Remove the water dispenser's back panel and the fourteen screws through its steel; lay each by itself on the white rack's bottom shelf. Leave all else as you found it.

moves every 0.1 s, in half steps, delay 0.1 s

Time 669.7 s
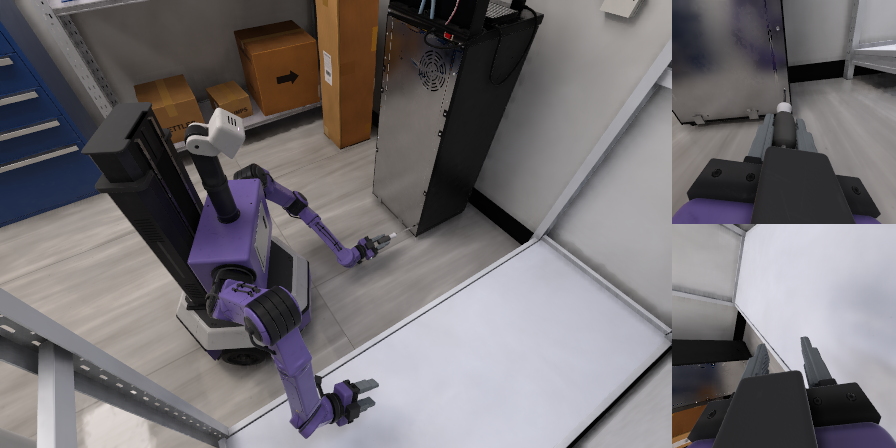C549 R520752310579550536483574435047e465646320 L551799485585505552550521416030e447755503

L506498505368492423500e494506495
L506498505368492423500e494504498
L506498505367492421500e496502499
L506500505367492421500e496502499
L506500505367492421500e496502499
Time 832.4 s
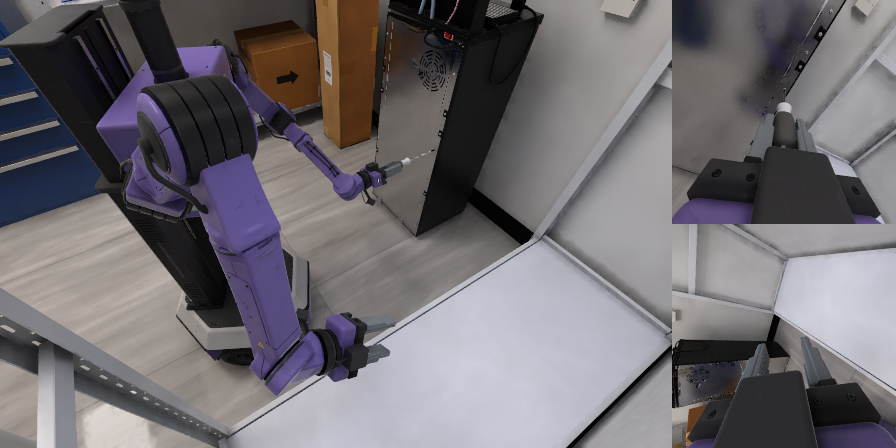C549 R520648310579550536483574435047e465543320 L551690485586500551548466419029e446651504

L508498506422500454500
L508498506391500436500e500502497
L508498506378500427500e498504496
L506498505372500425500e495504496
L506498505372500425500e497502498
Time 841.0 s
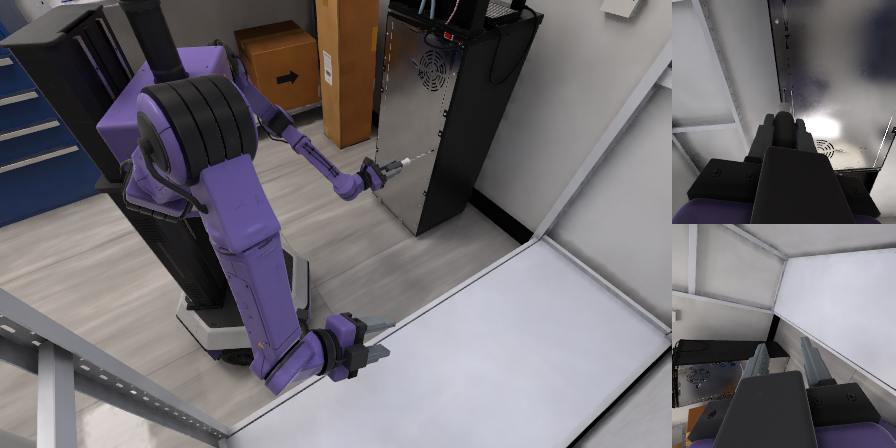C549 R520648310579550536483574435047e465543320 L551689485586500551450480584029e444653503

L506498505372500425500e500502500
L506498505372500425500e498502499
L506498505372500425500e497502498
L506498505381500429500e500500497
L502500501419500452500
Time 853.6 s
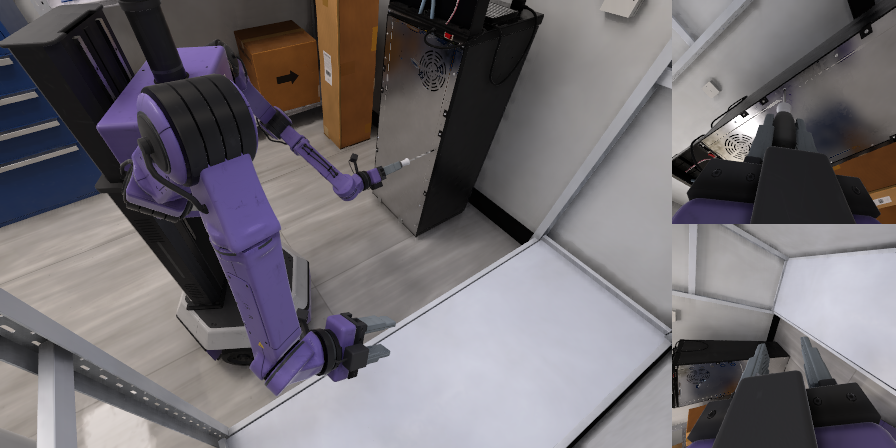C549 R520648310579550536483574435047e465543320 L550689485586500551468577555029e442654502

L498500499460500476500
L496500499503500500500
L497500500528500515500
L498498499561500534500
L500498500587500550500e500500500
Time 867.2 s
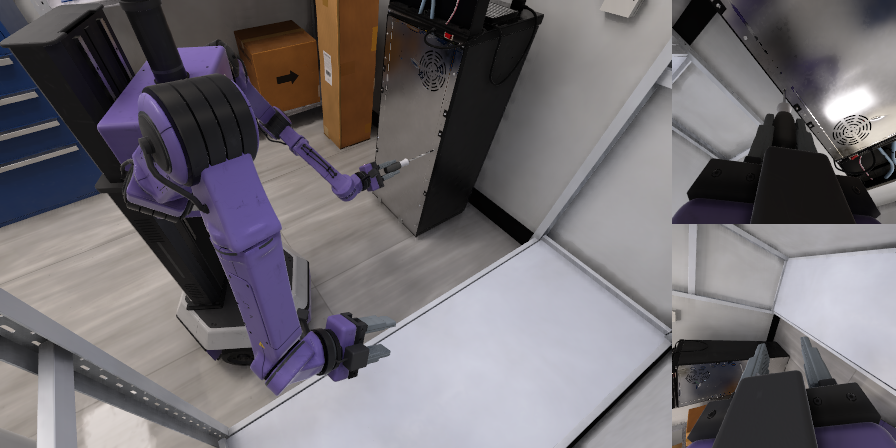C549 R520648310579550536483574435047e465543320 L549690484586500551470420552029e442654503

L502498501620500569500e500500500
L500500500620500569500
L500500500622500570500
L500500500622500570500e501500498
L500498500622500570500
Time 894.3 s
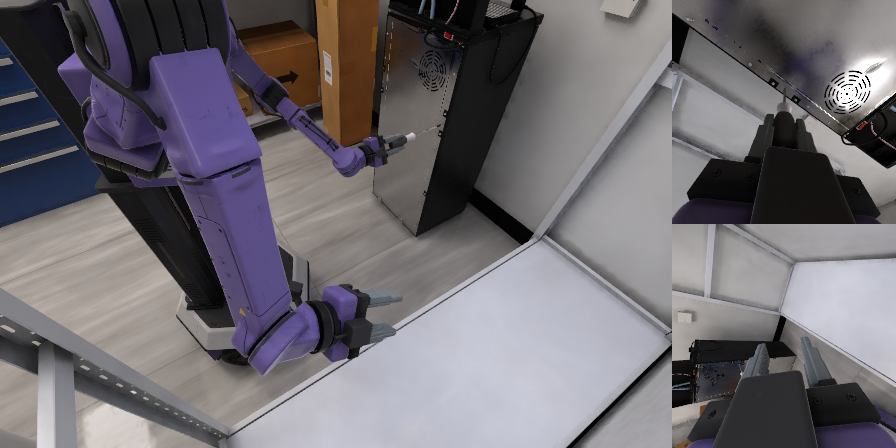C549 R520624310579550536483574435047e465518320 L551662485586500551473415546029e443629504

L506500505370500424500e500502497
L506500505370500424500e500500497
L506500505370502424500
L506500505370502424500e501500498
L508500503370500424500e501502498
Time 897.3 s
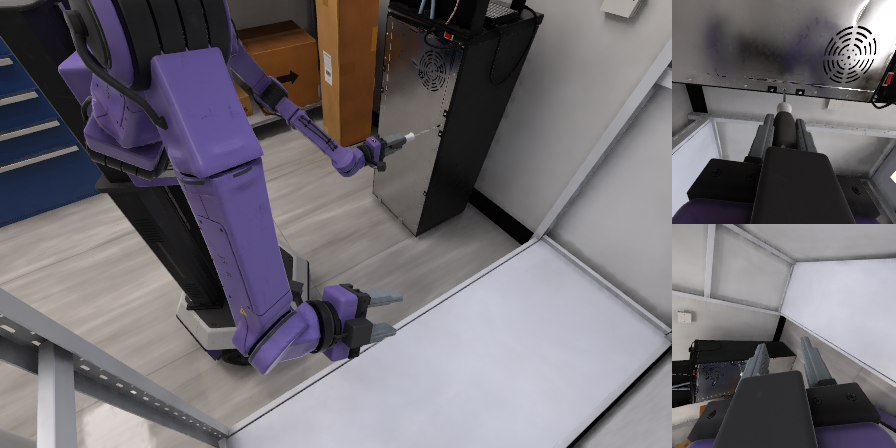C549 R520624310579550536483574435047e465518320 L551662485586500551510402485029e442628504

L500500500620502569500
L500500500620500569500e502500497
L501500498622502570500
L500498500622502570500e503500500
L500498500622502570500
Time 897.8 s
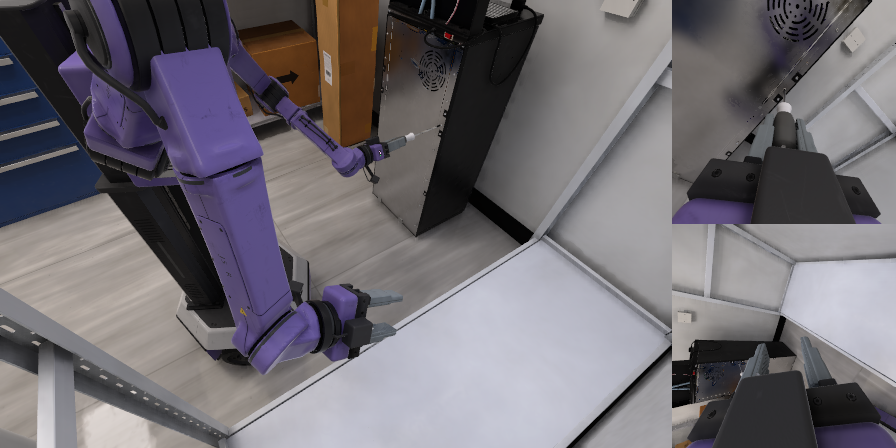C549 R520624310579550536483574435047e465518320 L550663485586501551547458422029e443628504

L502498501617502567500
L504498501596502555500e506500499
L508500503568502539500
L508500503541502522500
hold
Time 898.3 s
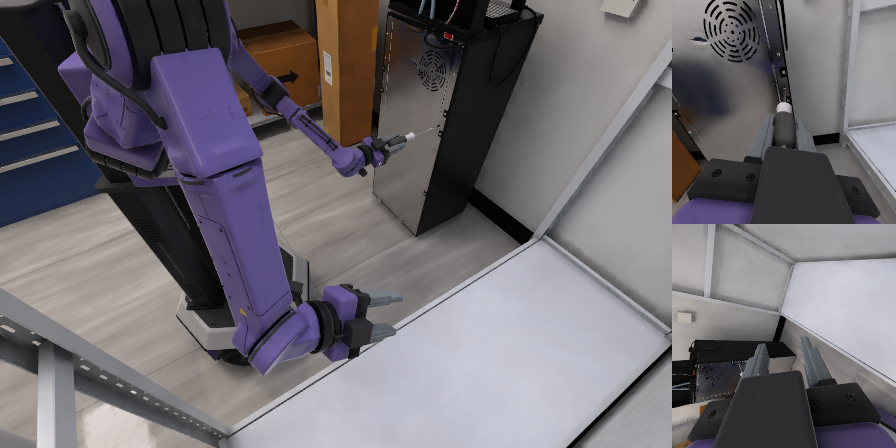C549 R520624310579550536483574435047e465518320 L551662485586500551547539421029e443628504

hold
hold
hold
hold
L506498502460502476500
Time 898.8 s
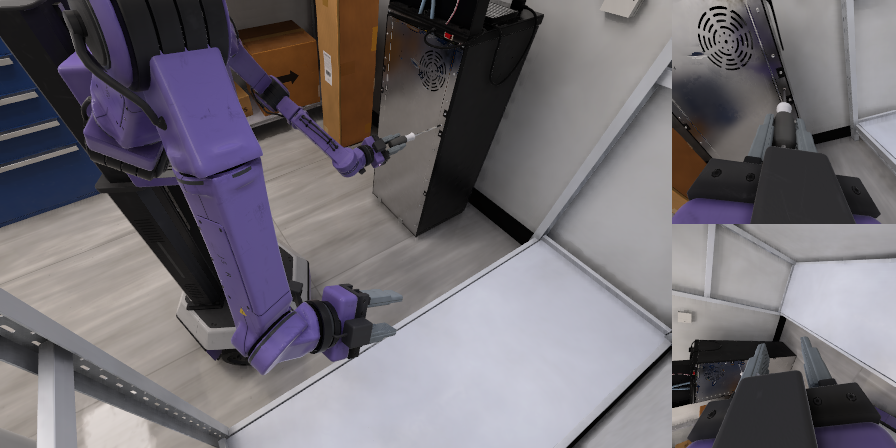C549 R520624310579550536483574435047e465518320 L551663485586500551545549425029e443628504

L508498503421502453500e501502498
L508498503387502434500e500502497
L508498503376502426500e498502499
L506498505370502424500
L506498505368502423500e500502500
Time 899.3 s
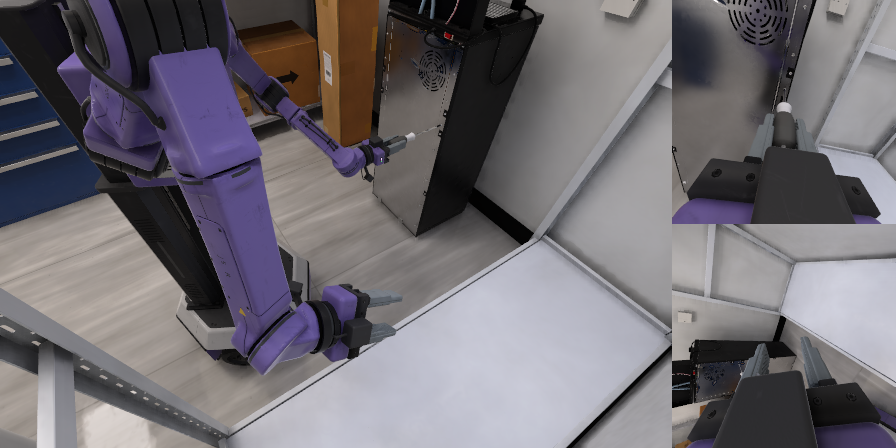C549 R520624310579550536483574435047e465518320 L551663485586500551551485415029e443628504

L506498505367502421500e498502499
L506498505367502421500e500502497
L506498505367500421500e501500498
L506500505368500423500e501500498
L506500505368500423500e501502498
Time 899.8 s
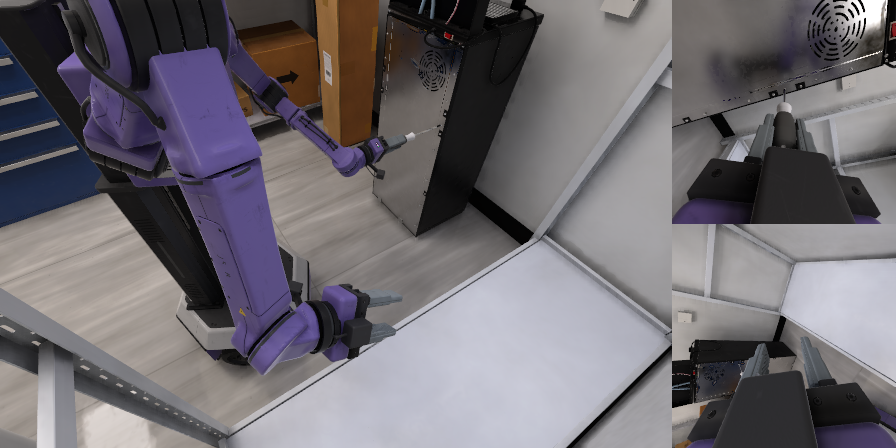C549 R520624310579550536483574435047e465518320 L551662485586501551520407468029e442629504

L506500505368502423500e501502498
L506500505367502421500e501502498
L506500505367502421500e501500498
L508500503367500421500e503500500
L508498503368502423500e503500500
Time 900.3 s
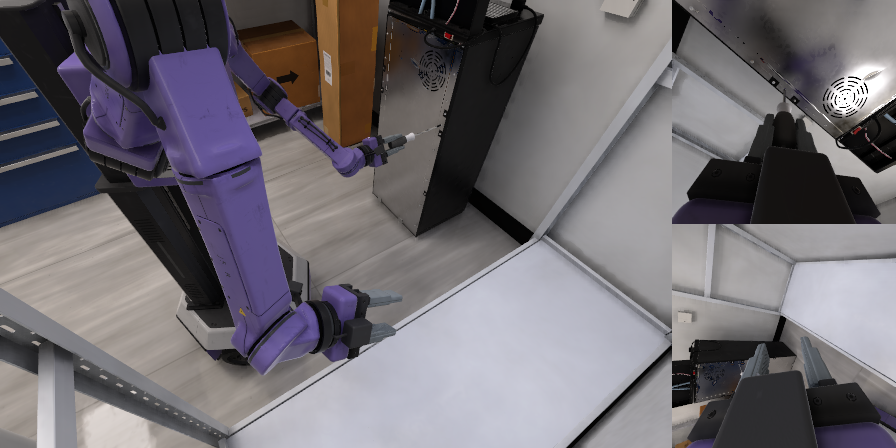C549 R520623310579550536483574435047e465518320 L551663485586500551469420552029e442629503

L508498503368502423500e503500500
L506498505368502423500e501500498
L508498503367502421500e501500498
L508498503367502421500e501500498
L508498503367502421500e503500500
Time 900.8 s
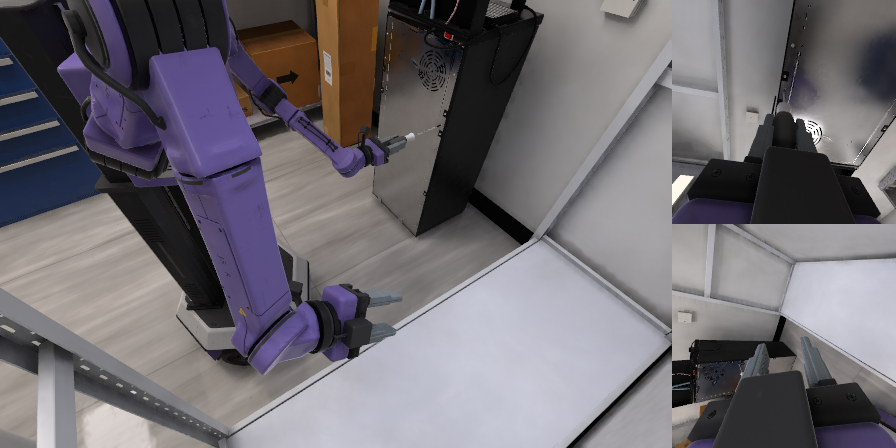C549 R520623310579550536483574435047e465518320 L551663485586500551449510585029e442630503

L506498505368502423500e502500501
L506498505368502423500e502500501
L505498504375502427500e502500501
L502500501
L498500499460502476500
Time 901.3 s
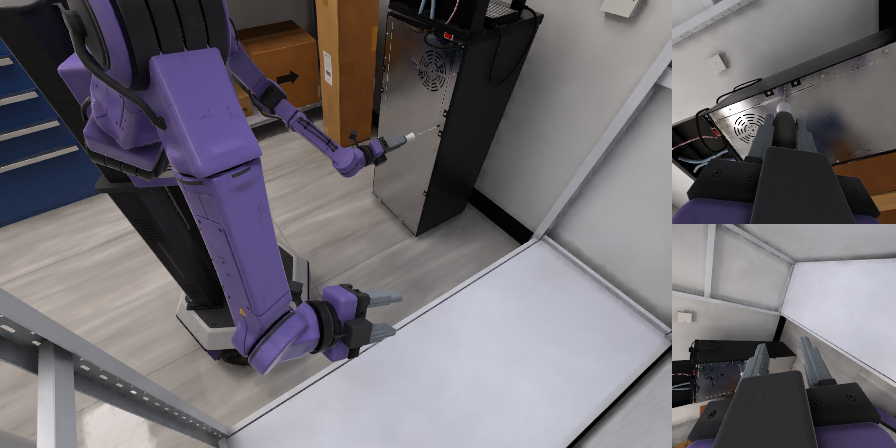C549 R520624310579550536483574435047e465518320 L551662485586500552477589539029e441630502

L497500498503502500500
L498500499528502515500
L498498499560502533500
L498498499587502550500e500502500
L501498498608500563500
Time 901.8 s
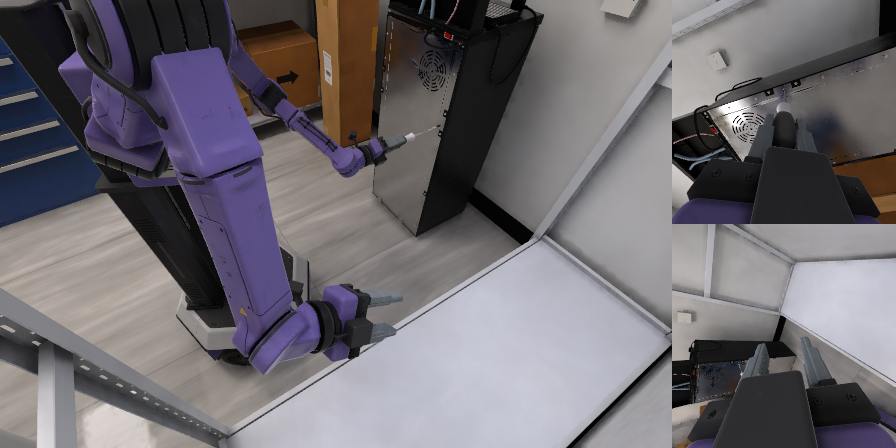C549 R520624310579550536483574435047e465518320 L550662485586500551475587542029e441630503

L501500498617502567500
L501500498620502569500e500500500
L500500500620502569500
L500500500620502569500
L500500500620502569500e499500502
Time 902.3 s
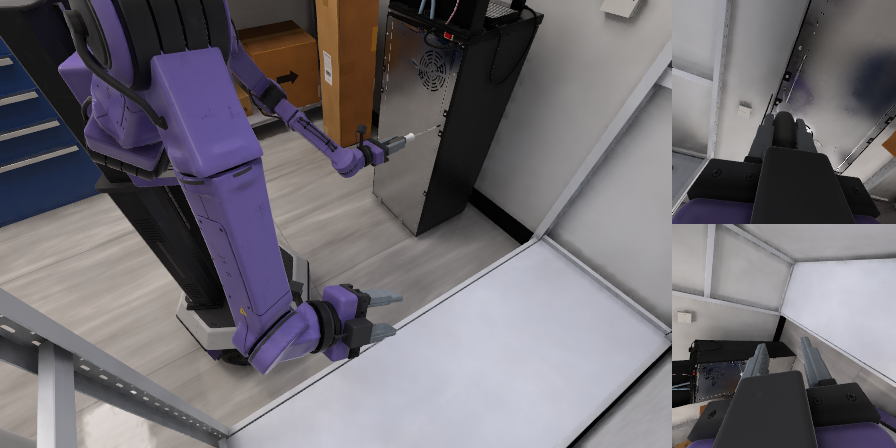C549 R520624310579550536483574435047e465518320 L550662485586500551449507586029e441630503

L501500498622502570500
L501500498622500570500
L500498500622500570500e500500500
L500498500620502569500
L500498500620502569500
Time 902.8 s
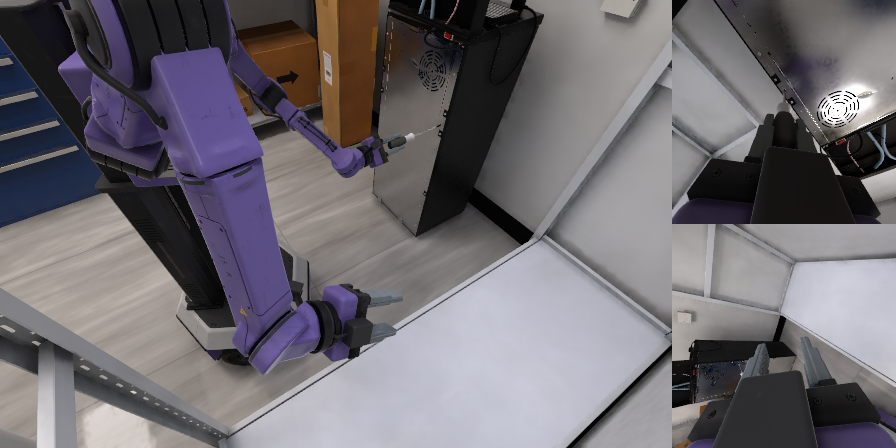C549 R520624310579550536483574435047e465518320 L550663485586500551468422554029e442629503

L502500501620502569500e502500501
L503500500620502569500
L500500500622502570500
L500498500622502570500e502500501
L500498500622502570500
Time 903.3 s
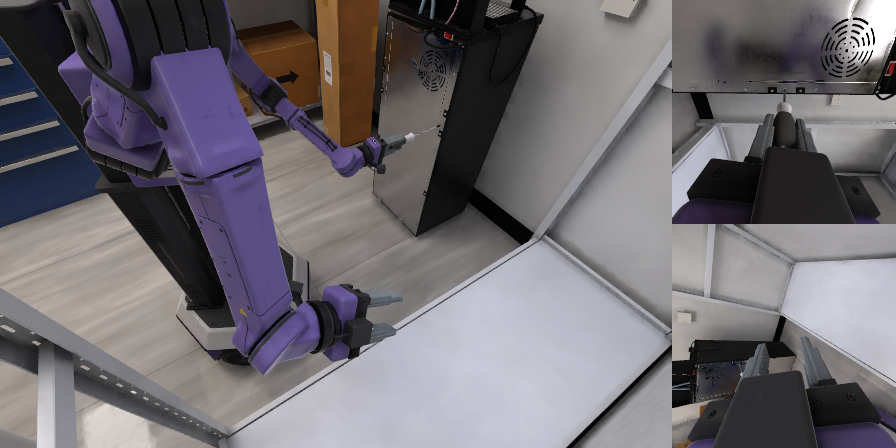C549 R520624310579550536483574435047e465518320 L550663485586500551514404477029e442629504

L500500500620500569500e500502497
L500498500620500569500
L500498500620500569500
L500498500622502570500e502500501
L500500500622502570500
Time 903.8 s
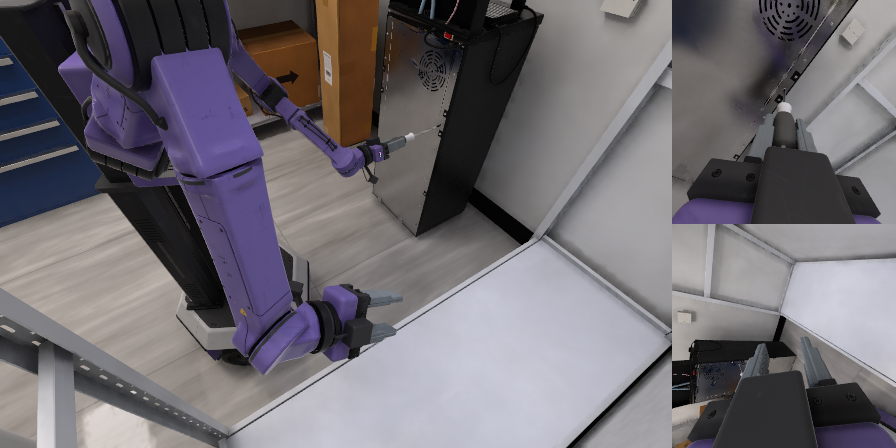C549 R520624310579550536483574435047e465518320 L550662485586501551548467419029e442629504

L502500501617502567500
L504500501596502555500e504500498
L508500503570500540500
L508500503541500522500
hold
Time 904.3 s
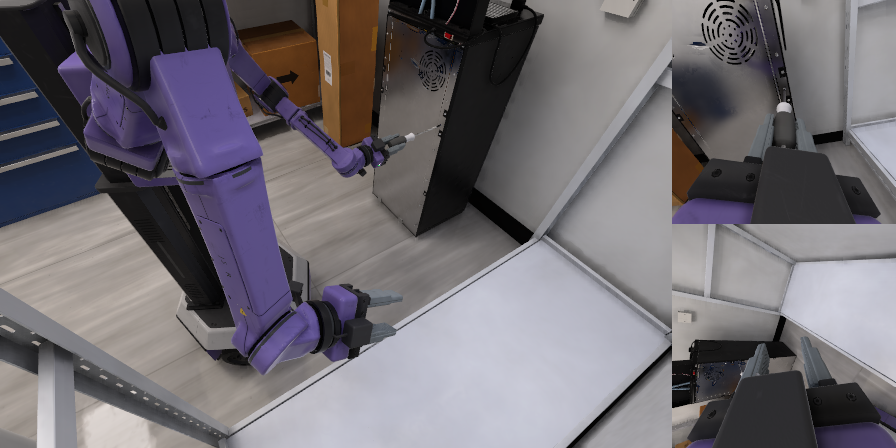C549 R520624310579550536483574435047e465518320 L550663485586500551546543422029e442629504

L505498504508502503500
L503498502
hold
hold
L505500504460502476500
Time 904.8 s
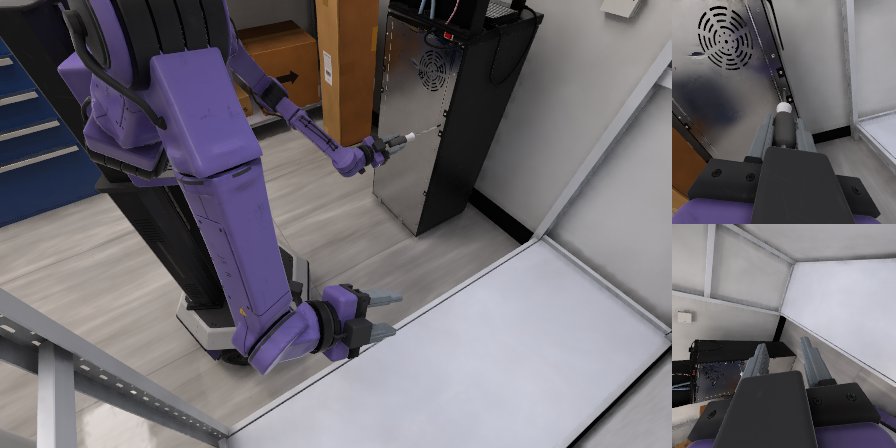C549 R520624310579550536483574435047e465518320 L551663485586501551545549425029e443629504

L508498503421502453500e501502498
L508498503387502434500e501502498
L508498503376502426500e500502497
L506498505370502424500
L506498505368502423500
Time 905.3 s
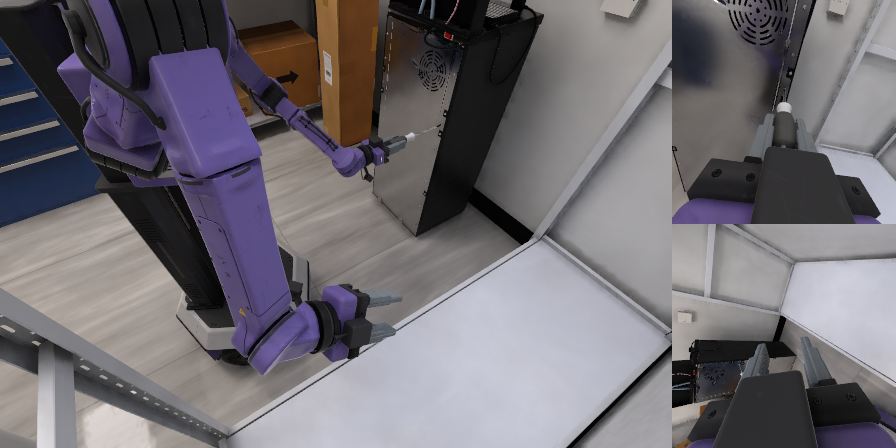C549 R520624310579550536483574435047e465518320 L551663485586501551551495414029e442629503

L506498505367502421500e500500500
L508500503367500421500e500504497
L508500503367500421500e498504496
L508500503368500423500e500502497
L506498505368502423500
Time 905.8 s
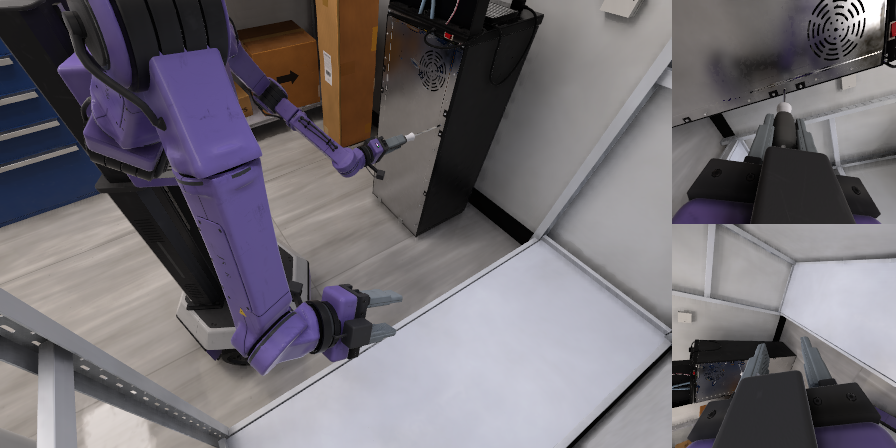C549 R520624310579550536483574435047e465518320 L551663485586500551520407468029e442629503

L506498505368502423500
L506500505367502421500e500500500
L508500503367500421500e500502497
L508500503367500421500e499502494
L508498503367502424500e501500498
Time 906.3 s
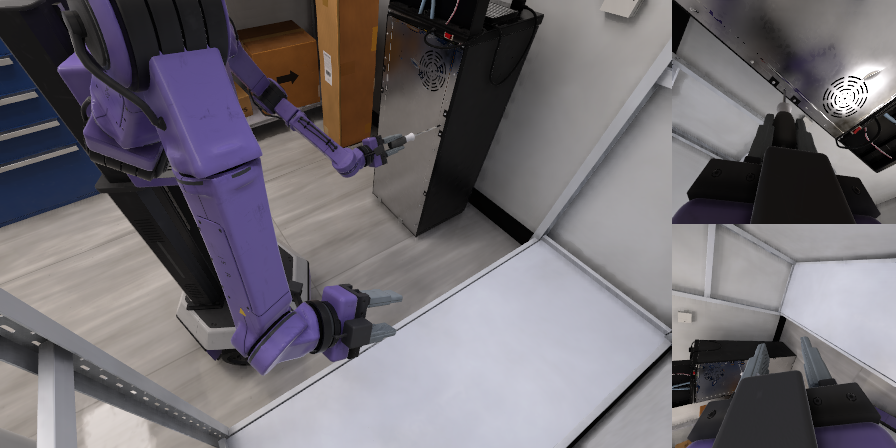C549 R520624310579550536483574435047e465518320 L551663485586500551469420551029e442629503

L506498505368502423500
L506498505368502423500
L506500505367502421500e500500500
L506500505367502421500e500502497
L508500503367502421500e500504497
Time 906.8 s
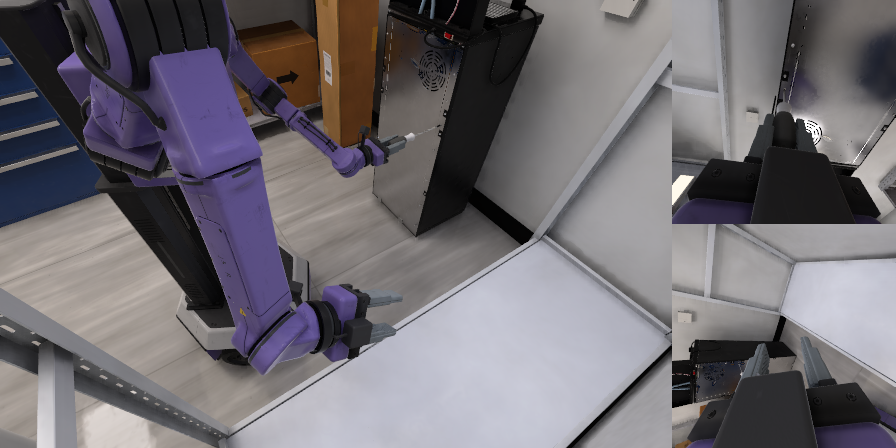C549 R520624310579550536483574435047e465518320 L550662485586500551449510586029e442629503

L508498503367502424500e501502498
L508498503367502424500e502500501
L505498504375502427500e502500501
L502500501
L498500499460502476500
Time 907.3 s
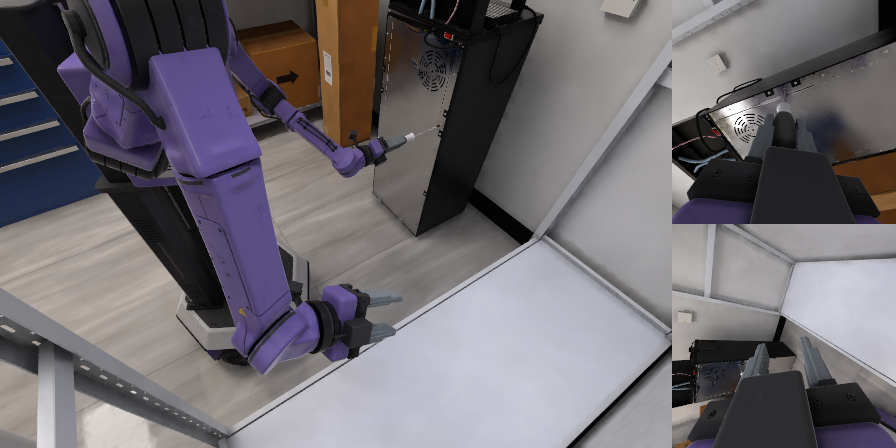C549 R520624310579550536483574435047e465518320 L550662485586500552477589539029e441630502

L497500498503502500500
L498500499528502515500
L498498499561502534500
L498498499587502550500e500500500
L500498497606502562500
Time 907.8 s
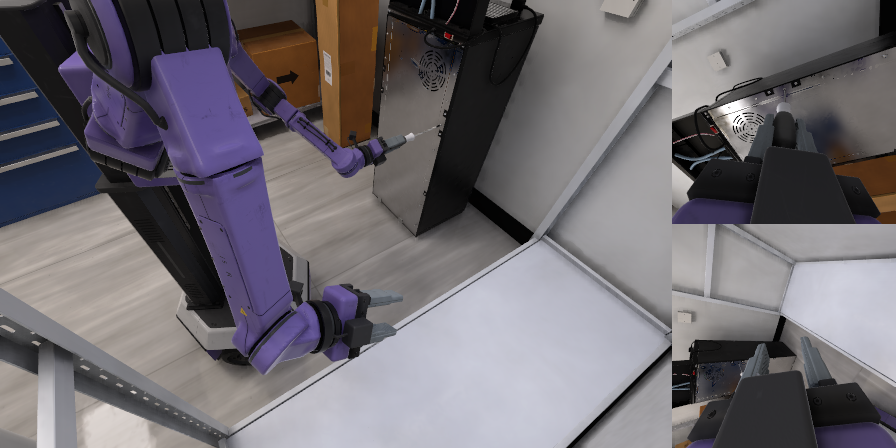C549 R520624310579550536483574435047e465518320 L550662485586500551472583548029e441630503

L501500498615502566500
L501500498620502569500e500502500
L503500500622502570500
L501500498622502570500
L500498500620502569500e499500502
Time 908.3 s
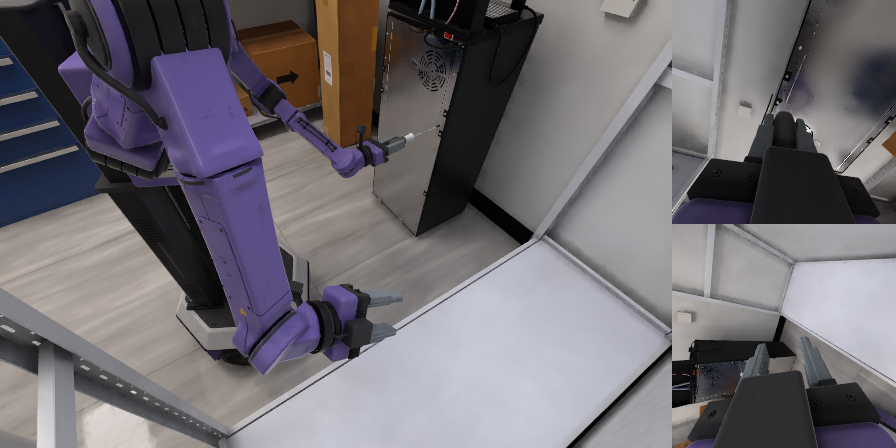C549 R520624310579550536483574435047e465518320 L550662485586500551449507586029e441630503

L500500500620502569500
L500500500620502569500
L500500500622502570500e499502502
L500500500622502570500
L500500500620502569500
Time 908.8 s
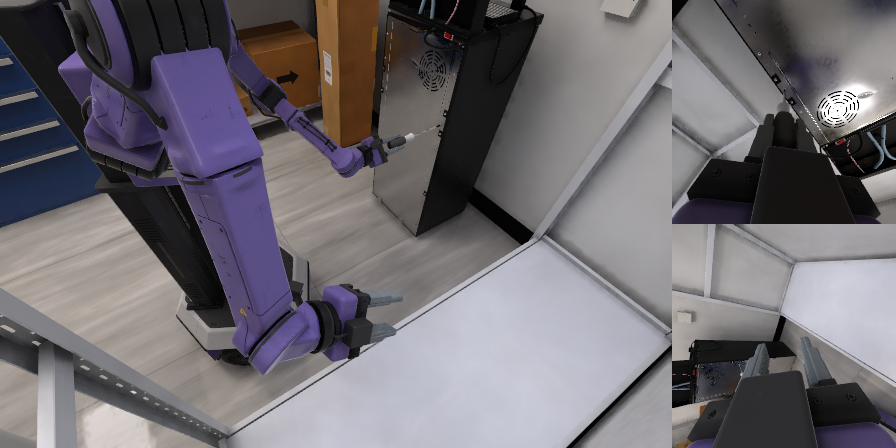C549 R520624310579550536483574435047e465518320 L550663485586500551468422554029e441630503

L501498498620502569500e502500501
L503498500620500569500
L501498498622500570500
L500500500622502570500e500500500
L500500500622502570500
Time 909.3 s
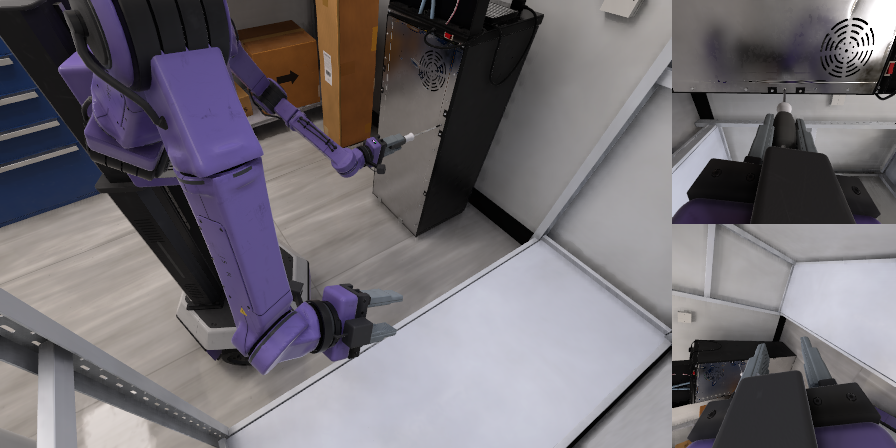C549 R520624310579550536483574435047e465518320 L550662485586500551514404477029e441630503

L500500500620502569500
L500498500620502569500e500502500
L500498500620500569500
L502498501622500570500
L502500501622502570500e503500500
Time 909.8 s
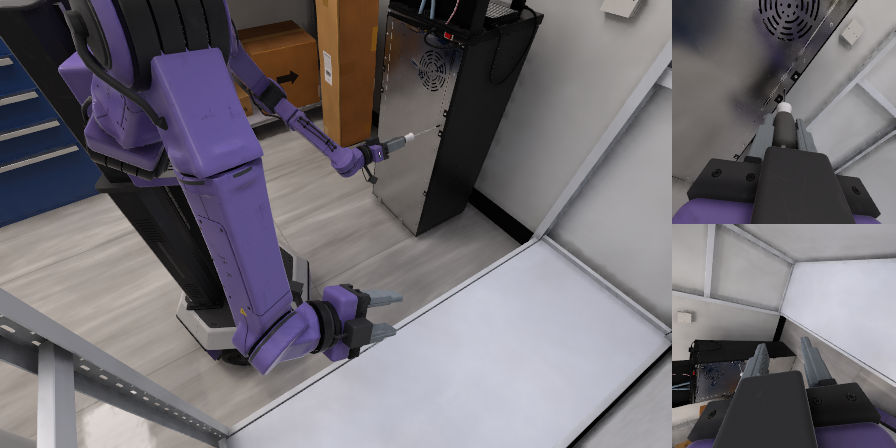C549 R520624310579550536483574435047e465518320 L550662485586501551548467419029e441629503

L502500501617502567500
L503500502595502556500
L508500503570500540500
L508500503540500524500
L508498503519502511500
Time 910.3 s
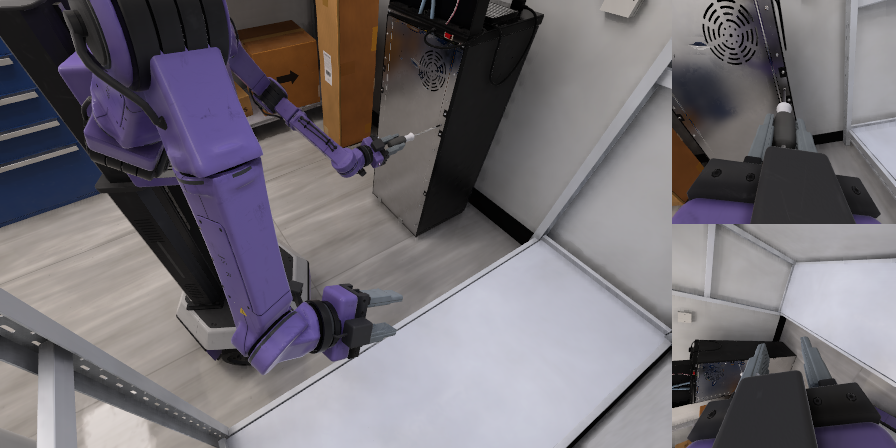C549 R520624310579550536483574435047e465518320 L550663485586500552546543423029e442629503

hold
hold
hold
hold
L506500502460502476500e500502497
L508500503421502453500
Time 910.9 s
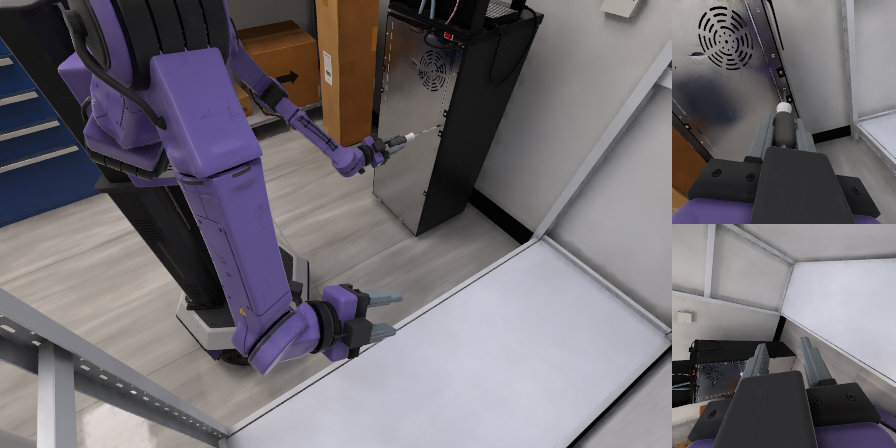C549 R520624310579550536483574435047e465518320 L550662485586501551545549425029e442629504

L506500505389502432500e500502497
L506498505376502426500e498502499
L506498505370502424500e498502499
L508498503368502423500
L508498503367502421500
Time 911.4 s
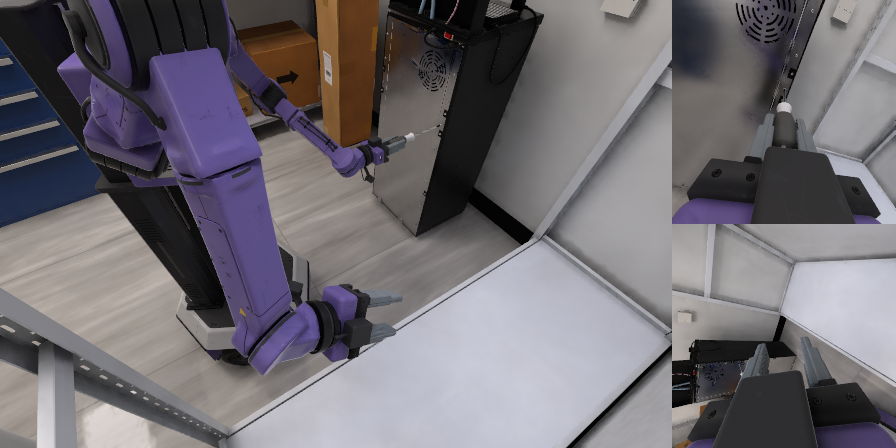C549 R520624310579550536483574435047e465518320 L550663485586500551550475417029e441629503

L508498503367500421500e503500500
L506498505367502421500e500502500
L506498505368502423500e498502499
L506498505368502423500e501502498
L506498505368500423500e501500498
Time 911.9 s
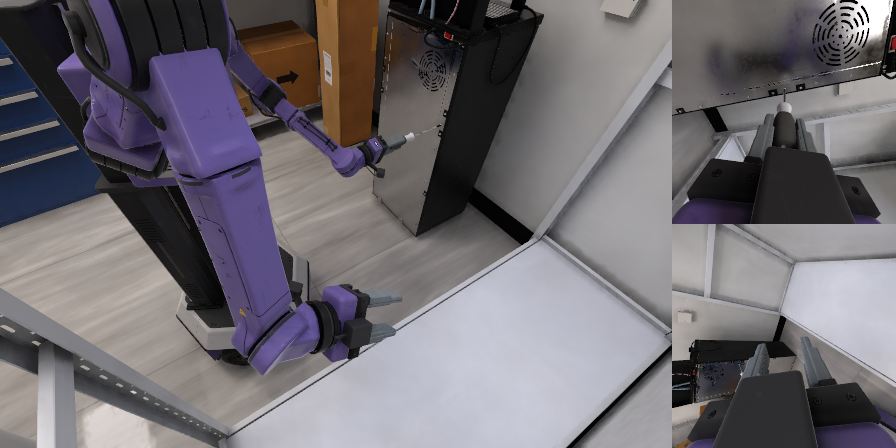C549 R520624310579550536483574435047e465518320 L550663485586500551515404476029e441630503

L506500505367500421500e503500500
L506500505367500421500e503500500
L506500505367502421500e503500500
L506500505368502423500e501500498
L506500505368502423500e503500500
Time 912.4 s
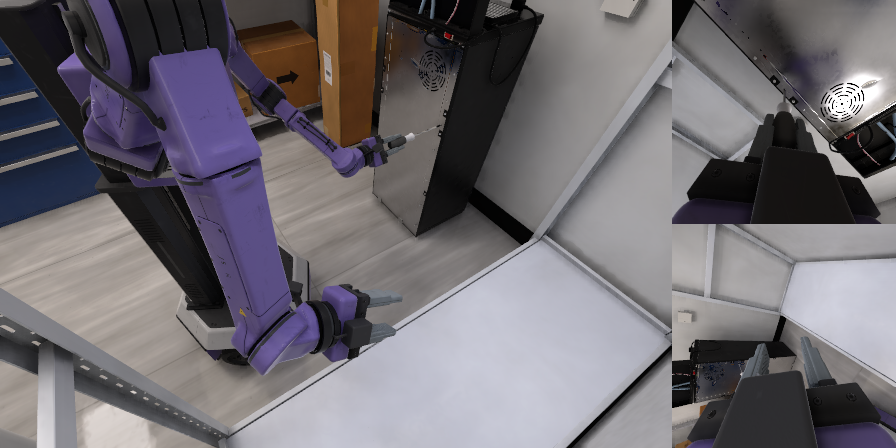C549 R520624310579550536483574435047e465518320 L550662485586500551465426558029e441630503

L508500503368502423500e503500500
L508498503366502423500e503500500
L508498503366502423500e503500500
L506498505367502421500e502500501
L506500505368502423500e503500502
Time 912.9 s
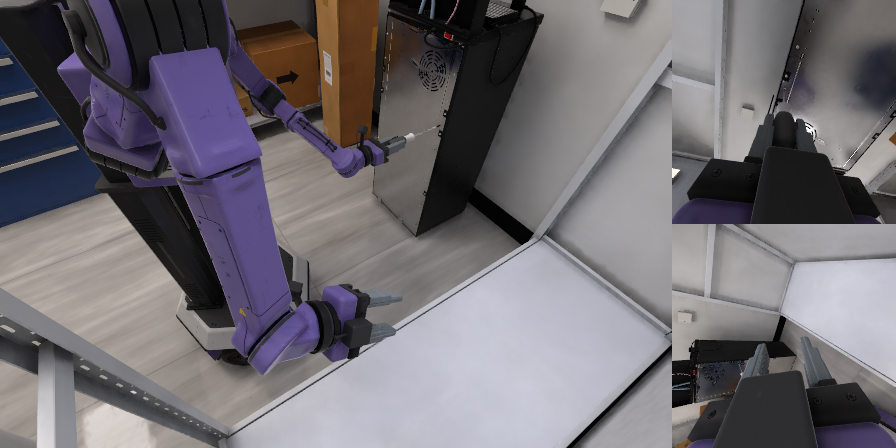C549 R520623310579550536483574435047e465518320 L550662485586500551450520584029e441630502

L506500505368502423500e503500502
L505498504375502427500e502498501
L502498501
L498498499460502476500
L497500498503502500500
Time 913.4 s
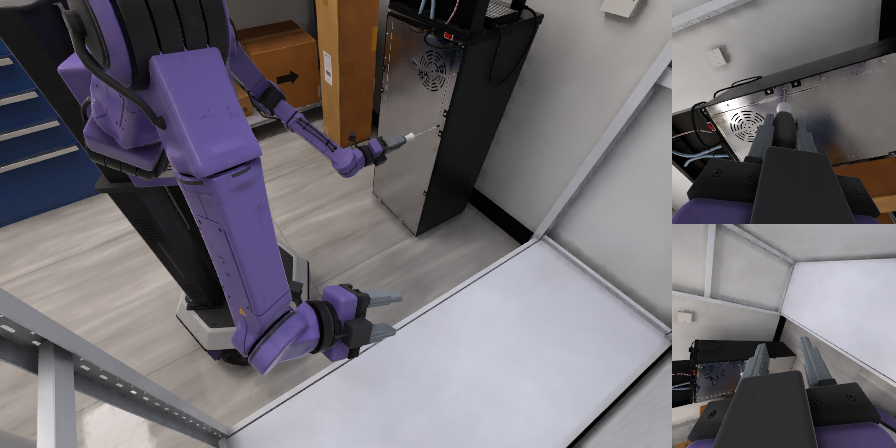C549 R520623310579550536483574435047e465518320 L550662485586500552479592534029e440630502

L498500499528502515500
L498500499561502534500
L500498500587502550500e500502500
L501498498606502562500
L501498498615502566500
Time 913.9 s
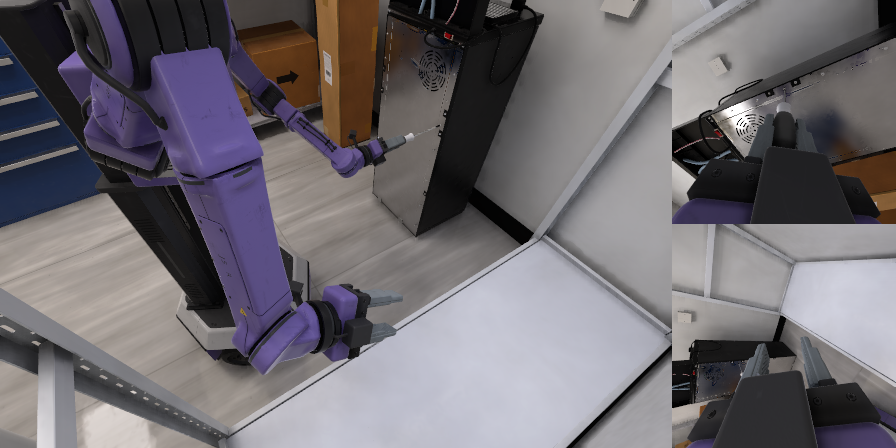C549 R520624310579550536483574435047e465518320 L550662485586500551469579553029e440630502

L501500498620502569500e500502500
L501500498622502570500
L501500498622502570500
L500500500620502569500e500500503
L500500500620502569500
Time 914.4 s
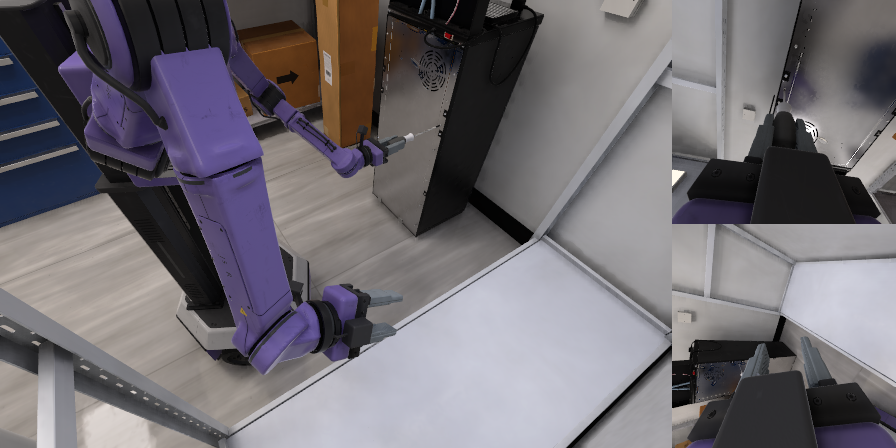C549 R520624310579550536483574435047e465518320 L550662485586500551449497586029e440630502

L500500500620502569500e498502499
L500500500622502570500
L500498500622500570500
L500498500622502570500e499502502
L501498498620502569500
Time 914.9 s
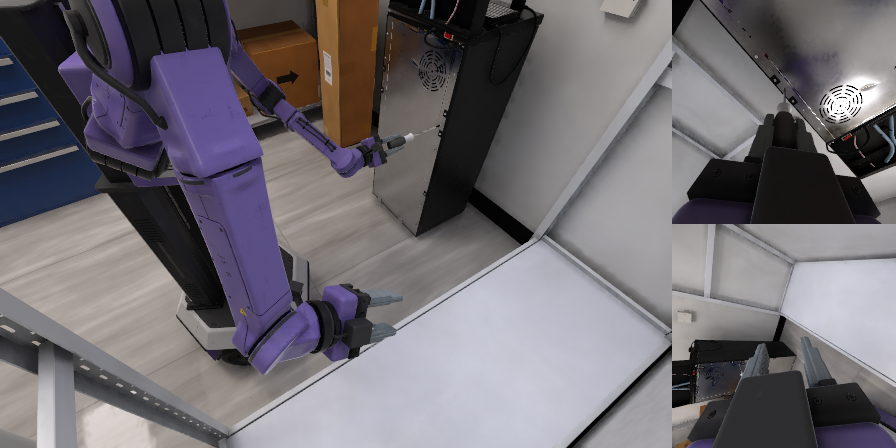C549 R520624310579550536483574435047e465518320 L550663485586500551472417547029e440630503

L500500500620502569500
L501500498620502569500e501500498
L502500501620502569500
L500500500622502570500
L500500500622502570500e503500500
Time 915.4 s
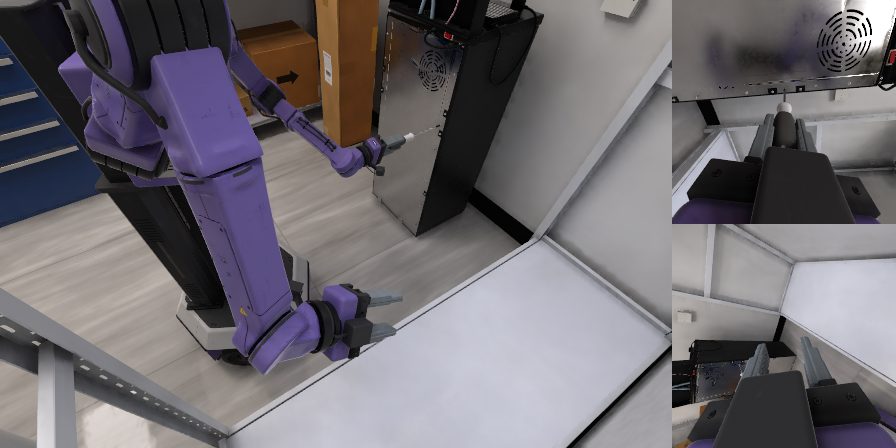C549 R520624310579550536483574435047e465518320 L550662485586500551519407469029e440630503

L500500500622500570500
L500500500620500569500
L502498501620500569500e501502498
L502498501620502569500
L500498500617502567500
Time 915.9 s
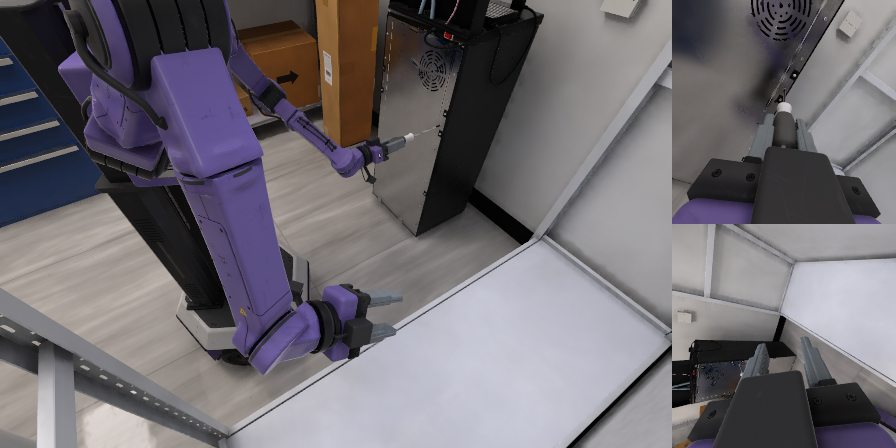C549 R520624310579550536483574435047e465518320 L550663485586501551550476417029e441630503

L504498501596502555500e504500498
L508500503570500540500
L506500502541500522500
hold
hold
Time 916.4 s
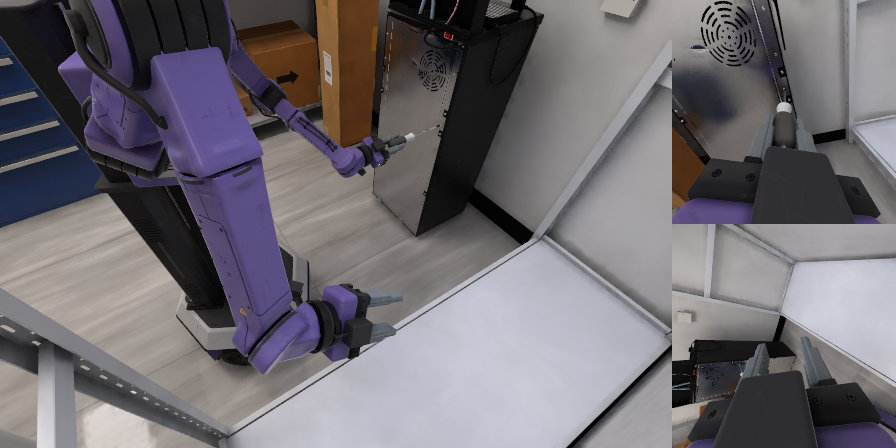C549 R520624310579550536483574435047e465518320 L550663485586500552546545423029e441630503

L503498502502502501500
hold
hold
hold
L506500502460502476500
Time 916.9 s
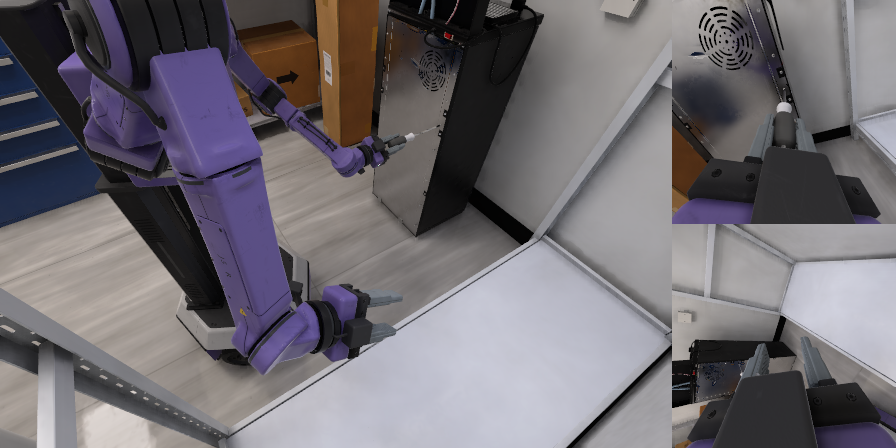C549 R520624310579550536483574435047e465518320 L550662485586501551545549425029e441630503

L508500503421502453500e503500500
L508498503387502434500e501502498
L508498503375502427500e500502497
L506498505370502424500
L506498505368502423500
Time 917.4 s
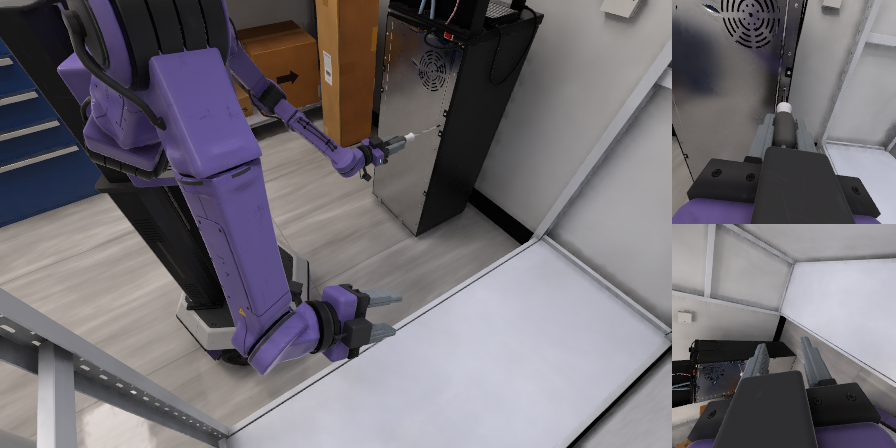C549 R520624310579550536483574435047e465518320 L550663485586501551551495414029e441630503

L506500505367502421500e502500501
L508498503367500421500e501502498
L508498503367500421500e501502498
L506498505368500423500e503500500
L506500505368502423500e502500501
